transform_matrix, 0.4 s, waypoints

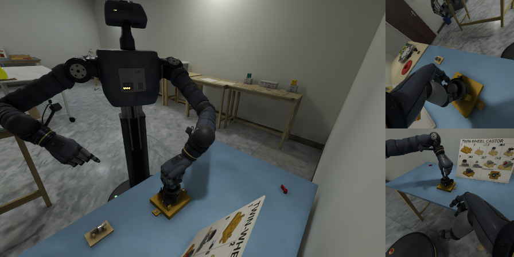R 395 -213 146, -31 53 -79, 87 50 0, 45, tips 15 5 124, 15 88 125, 6 43 74, -10 40 66, -21 39 59. L 591 46 86, 0 0 -100, 11 99 0, 11, tips 16 -28 124, 15 -64 125, 7 -44 63, -10 -42 57, -22 -41 51. Base. Camera 1045 -106 549, -81 40 -44, 42 91 5
right matrix: -0.395 0.866 -0.307 0.395 0.684 0.500 0.532 -0.213 0.614 0.000 -0.789 0.146; gripper: 0.045; thumb: 0.015 0.005 0.124; index: 0.015 0.088 0.125; middle: 0.006 0.043 0.074; ring: -0.010 0.040 0.066; little: -0.021 0.039 0.059
left matrix: -0.994 0.109 0.005 0.591 0.109 0.994 0.003 0.046 -0.004 0.003 -1.000 0.086; gripper: 0.011; thumb: 0.016 -0.028 0.124; index: 0.015 -0.064 0.125; middle: 0.007 -0.044 0.063; ring: -0.010 -0.042 0.057; little: -0.022 -0.041 0.051
base: 0.000 0.000 0.000

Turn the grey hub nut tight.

right matrix: -0.394 0.866 -0.307 0.395 0.683 0.500 0.532 -0.213 0.615 0.000 -0.789 0.146; middle: 0.006 0.044 0.073
left matrix: -0.754 0.657 0.000 0.589 0.657 0.754 -0.002 0.045 -0.001 -0.002 -1.000 0.086; gripper: 0.000; thumb: 0.016 -0.040 0.121; index: 0.017 -0.052 0.122; middle: 0.007 -0.045 0.062; ring: -0.011 -0.042 0.056; little: -0.021 -0.041 0.051
